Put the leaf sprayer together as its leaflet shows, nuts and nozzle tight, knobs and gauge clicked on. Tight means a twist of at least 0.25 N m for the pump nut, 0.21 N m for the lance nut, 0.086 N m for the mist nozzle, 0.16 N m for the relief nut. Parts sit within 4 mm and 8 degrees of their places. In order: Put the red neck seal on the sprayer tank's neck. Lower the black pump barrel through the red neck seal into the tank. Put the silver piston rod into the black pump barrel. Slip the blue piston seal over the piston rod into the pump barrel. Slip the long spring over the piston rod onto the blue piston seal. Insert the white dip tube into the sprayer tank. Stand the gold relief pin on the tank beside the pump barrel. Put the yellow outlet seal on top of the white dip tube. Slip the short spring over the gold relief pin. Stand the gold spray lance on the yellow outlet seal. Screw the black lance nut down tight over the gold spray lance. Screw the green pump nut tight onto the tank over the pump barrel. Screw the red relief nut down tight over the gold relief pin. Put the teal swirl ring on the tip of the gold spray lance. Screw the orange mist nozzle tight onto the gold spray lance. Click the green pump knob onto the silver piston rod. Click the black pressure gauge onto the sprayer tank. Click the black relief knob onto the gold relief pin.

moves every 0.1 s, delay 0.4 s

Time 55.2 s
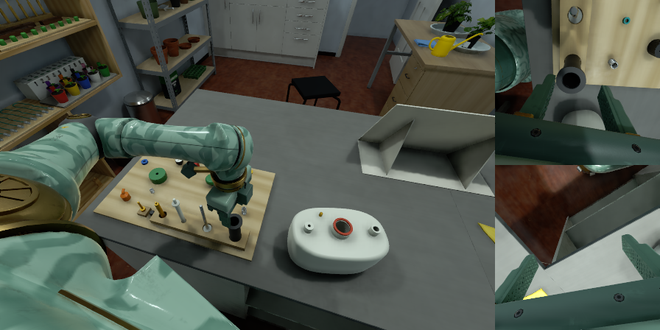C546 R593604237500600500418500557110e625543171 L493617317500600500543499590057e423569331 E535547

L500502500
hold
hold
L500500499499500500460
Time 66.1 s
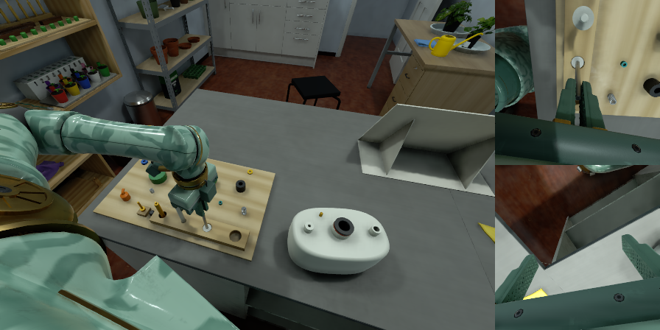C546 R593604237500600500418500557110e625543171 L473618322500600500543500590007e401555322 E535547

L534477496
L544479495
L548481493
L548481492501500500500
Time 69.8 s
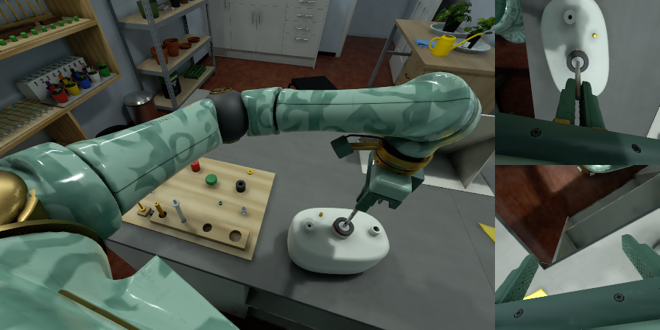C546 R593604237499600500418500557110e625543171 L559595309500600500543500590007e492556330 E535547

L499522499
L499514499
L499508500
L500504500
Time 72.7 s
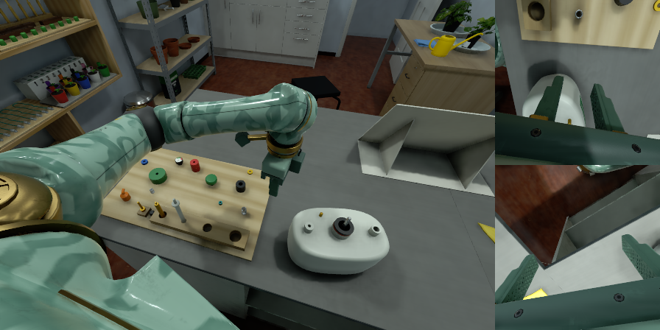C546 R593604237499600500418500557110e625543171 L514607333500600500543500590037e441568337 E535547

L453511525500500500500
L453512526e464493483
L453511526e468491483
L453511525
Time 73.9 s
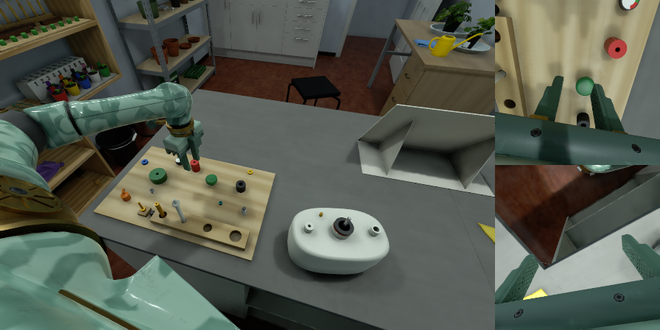C546 R593604237499600500418500557110e625543171 L452622367500600500543500590037e398556320 E535547

L453512526
L454511526
L455510527
L460514523
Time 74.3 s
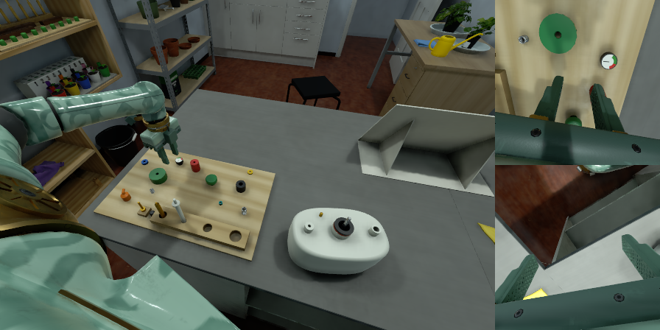C546 R593604237499600500418500557110e625543171 L432627378500600500543500590037e396554318 E535547

L471519517
L484519510
L495516504
L500509501
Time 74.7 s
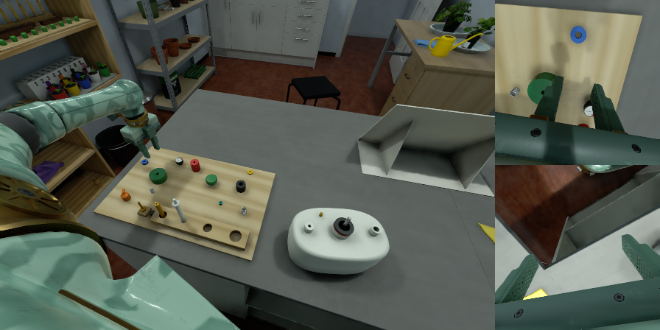C546 R593604237500600500418500557110e625543171 L411632390501600499543500590037e402561321 E535547

L501504500
hold
hold
hold
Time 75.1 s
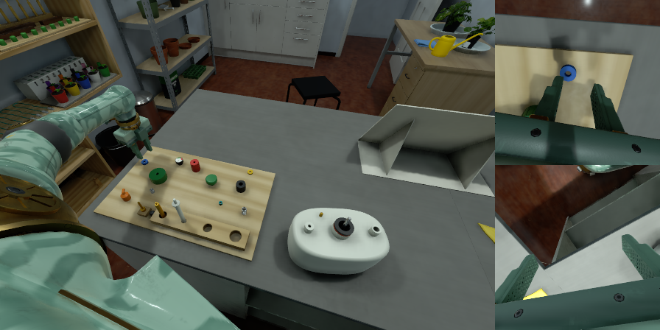C546 R593604237500600500418500557110e625543171 L405639393500600499543500590037e407566323 E535547

hold
L498502496
L495505492
L495506491
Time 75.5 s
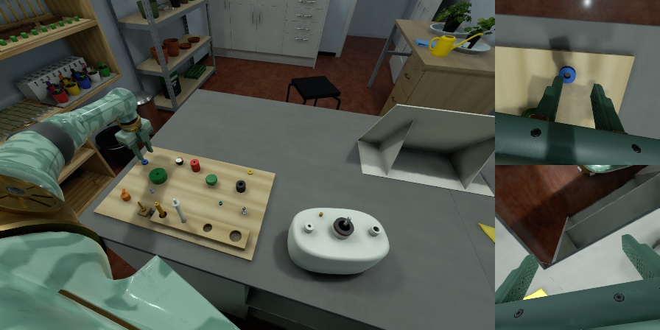C546 R593604237500600500418500557110e625543172 L405640393500600500543500590037e407566323 E535547

L496506493
L498507497
L500509499
L500508499
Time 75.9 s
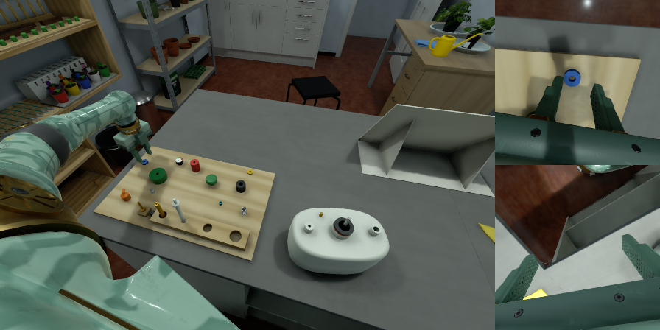C546 R593604237500600500418500557110e625543172 L404642391500600500543500590037e405566321 E535547

L500505500
L500503500
hold
hold
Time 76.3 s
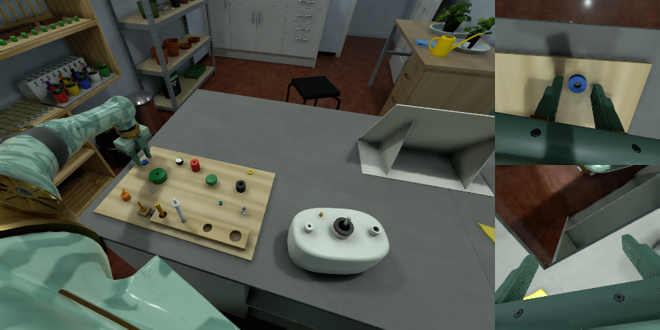C546 R593604237500600500418500557110e625543171 L403645390500600500543500590037e405567321 E535547

hold
L500499500500500500484
hold
hold
hold
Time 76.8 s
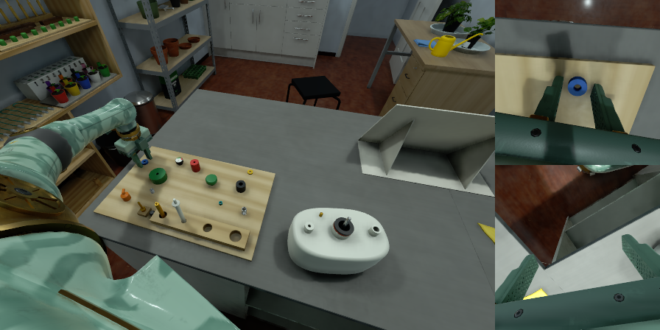C546 R593604237500600500418500557110e625543172 L403646390500600500543500590037e406568321 E535547

L500499499
L500497499
L499493500
L500490500
L503486498
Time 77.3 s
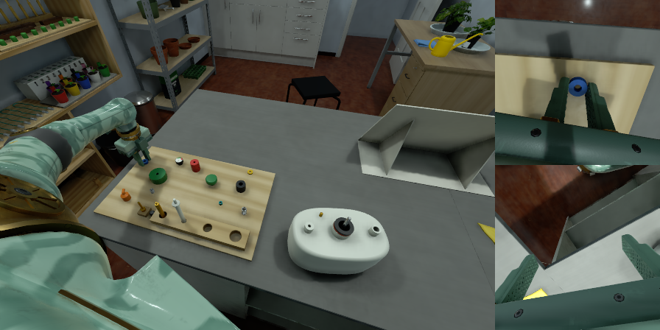C546 R593604237500600500418500557110e625543171 L403646390500600500543500590023e406568321 E535547

L507482496
L517481490
L531483483
L540485477
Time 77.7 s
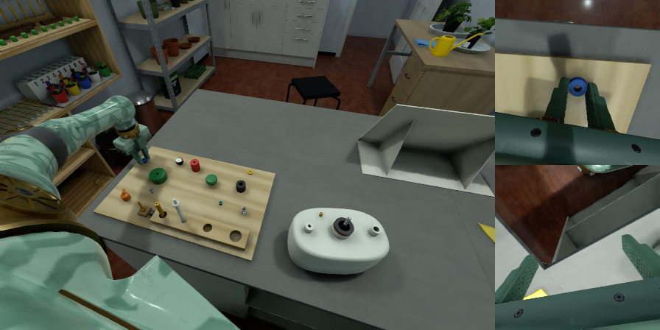C546 R593604237500600500418500557110e625543171 L403643390500600500543500590023e403565320 E535547

L544486475
L545487475
L545487475
L545486475
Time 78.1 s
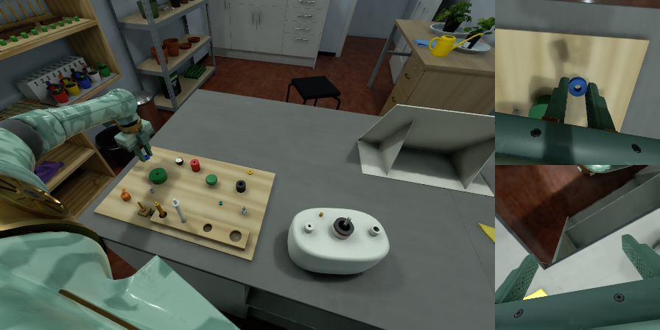C546 R593604237500600500418500557110e625543172 L413635385499600501543500590023e396557317 E535547

L546486476
L546486476
L546486476
L546486476
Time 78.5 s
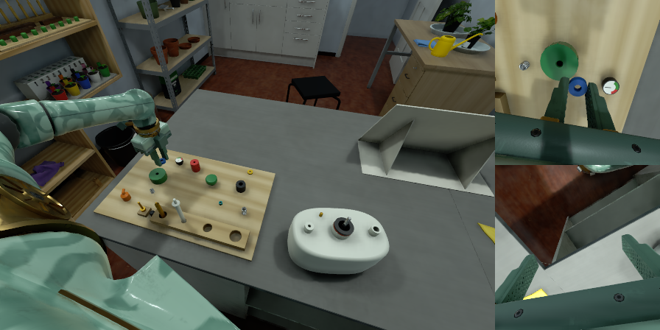C546 R593604237500600500418500557110e625543172 L433629374499600501543500590023e394552317 E535547

L545486477500500500500
L545486477
L545486477
L545486476
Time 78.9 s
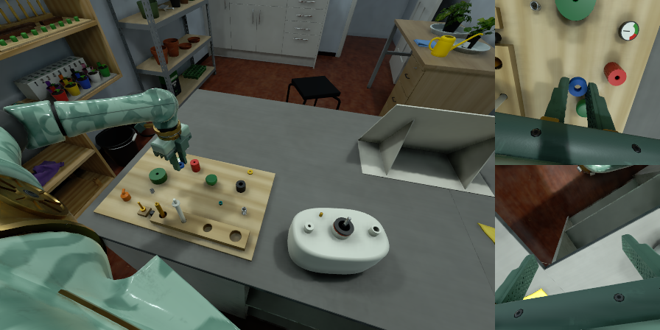C546 R593604237500600500418500557110e625543172 L453623364500600500543500590023e398557319 E535547

L544487477
L545487477
L546486476
L545486476
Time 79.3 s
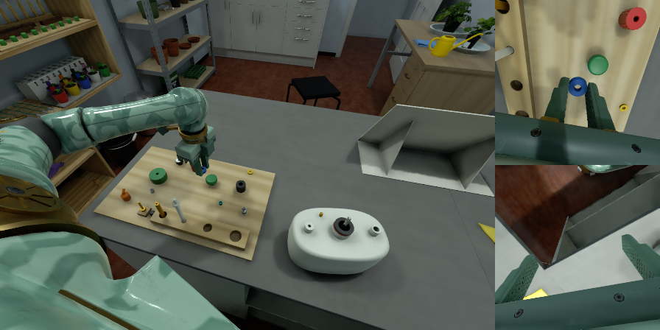C546 R593604237500600500418500557110e625543172 L472618354500600500543500590023e408565325 E535547

L544486476
L545486476500500499500
L545486476e546499512
L545486476e549497509
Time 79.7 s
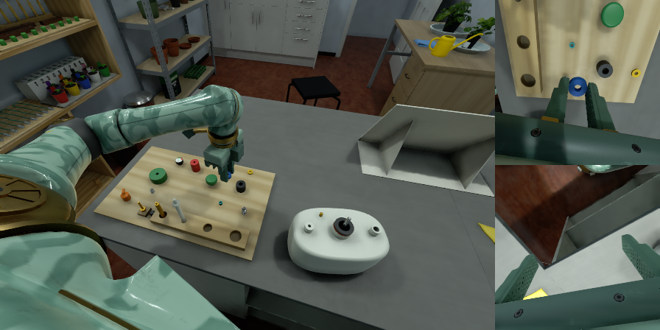C546 R593604237500600500418500557110e625543172 L492612343500600500543500590023e424568332 E535547

L544487477500500500500e548493507
L544486476e550490504
L544487476e548490500
L545486476e549489497
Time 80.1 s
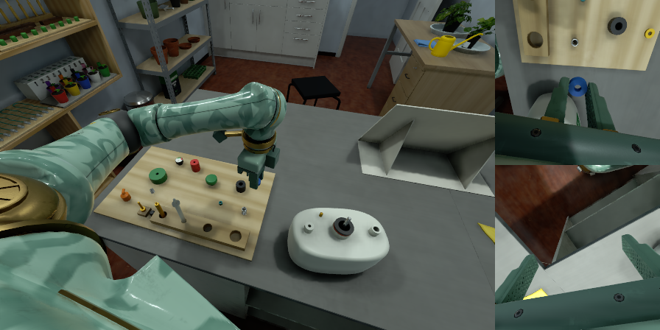C546 R593604237500600500418500557110e625543172 L512606333500600500543500590023e445567337 E535547

L544486476e548489493
L545487476e548489489
L545487476e547488486
L540495478e540496483
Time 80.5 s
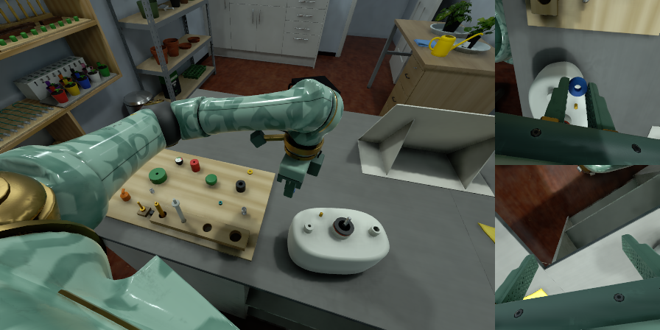C546 R593604237500600500418500557110e625543172 L532600323499600500543500590023e467562338 E535547

L531509483e528509483
L519518490e516517486
L507519496
L501513500
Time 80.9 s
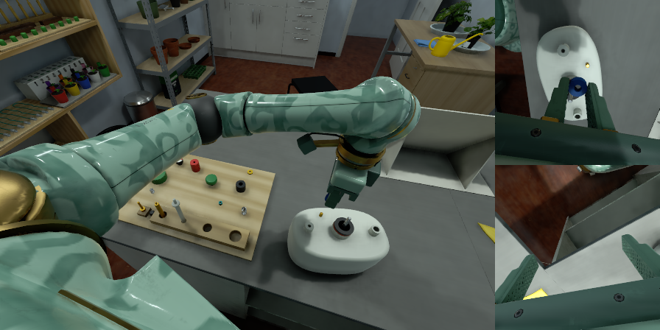C546 R593604237500600500418500557110e625543172 L551595312499600500543501590023e487557332 E535547

hold
hold
hold
L498504500
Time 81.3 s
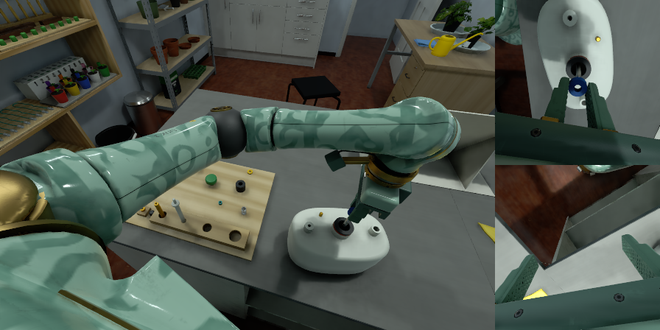C546 R593604237500600500418500557110e625543171 L558602309499600500543501590023e491563328 E535547

L498508501
L499509501
L501508500
L501505500
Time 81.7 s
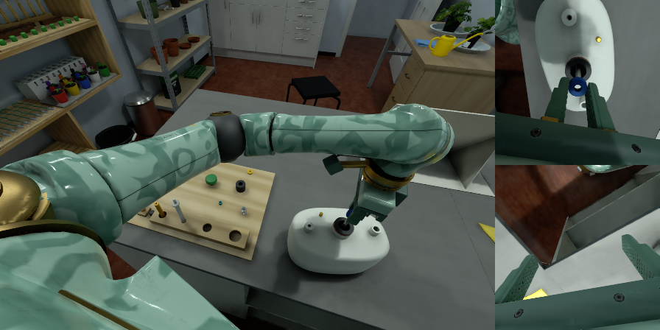C546 R593604237499600500418500557110e625543171 L558602309500600500543500590023e490564328 E535547

hold
hold
L500505499
L500512499
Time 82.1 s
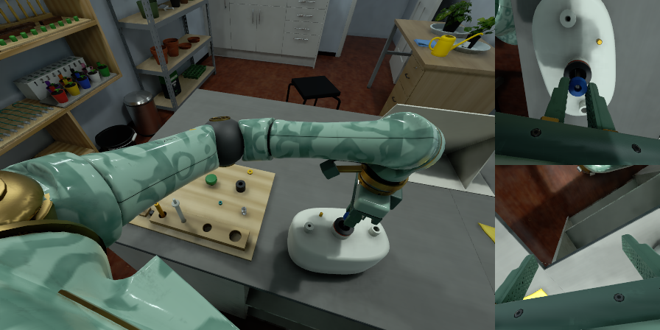C546 R593604237499600500418500557110e625543171 L558606309500600500543501590023e490567327 E535547

L499515500
L499515500
L500512499
L500508499
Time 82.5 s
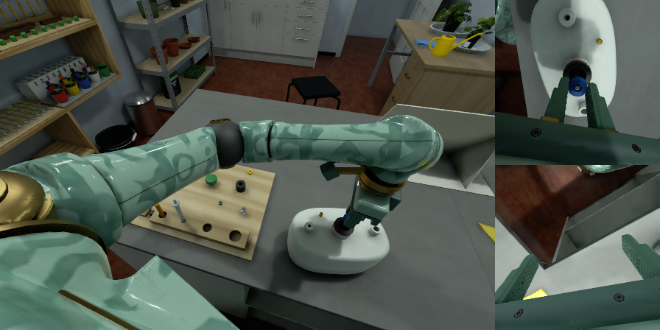C546 R593604237500600500418500557110e625543171 L558608309500600500543500590023e490569326 E535547

hold
L499501500
hold
hold
